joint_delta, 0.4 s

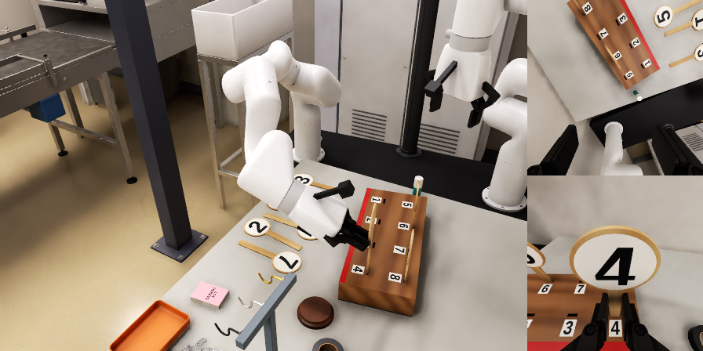R joints -7 49 40 75 39 57 -101, 656 55 973, -13 88 -46, 99 15 0, 17. L joints 31 -21 -4 106 -1 94 2, 383 170 1158, 1 -2 -100, -43 -90 1, 89. Camera 1354 257 1628, -71 -43 -56, -48 87 -6

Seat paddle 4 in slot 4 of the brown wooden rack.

R500503500501500498497483
